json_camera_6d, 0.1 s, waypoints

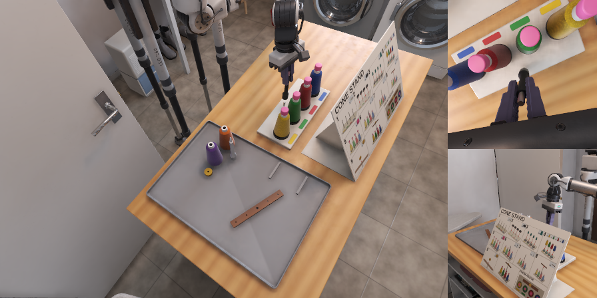R 215 -235 879, 21 60 77, -76 60 -25, 12. Base. Camera 820, -11 -50 -86
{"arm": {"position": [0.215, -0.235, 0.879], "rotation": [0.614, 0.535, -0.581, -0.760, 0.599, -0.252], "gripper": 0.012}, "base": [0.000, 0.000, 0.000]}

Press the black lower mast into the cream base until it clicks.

{"arm": {"position": [0.217, -0.228, 0.890], "rotation": [0.612, 0.534, -0.584, -0.761, 0.598, -0.251], "gripper": 0.000}, "base": [0.000, 0.000, 0.000]}
